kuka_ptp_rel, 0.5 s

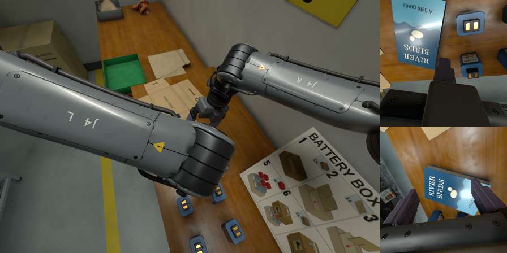R joints 113 8 -117 73 -56 45 -42, 543 23 1023, -18 32 -93, 41 -84 -37, 94. L joints 128 9 -110 120 -62 20 118, 367 8 1024, 12 2 -99, -98 -13 -12, 0. Torso joints 376. Base. Head 9 57. Camera 230 11 1497, 54 8 -84, 15 -99 0

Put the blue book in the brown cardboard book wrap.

R: PTP_REL {A1 -6.91, A2 -2.07, A3 -2.72, A4 -4.13, A5 3.66, A6 -3.36, A7 -1.82}
R: GRIP(34.8)
L: PTP_REL {A1 -7.11, A2 -2.96, A3 -5.75, A4 -0.85, A5 3.39, A6 -9.26, A7 0.05}
L: GRIP(0.3)
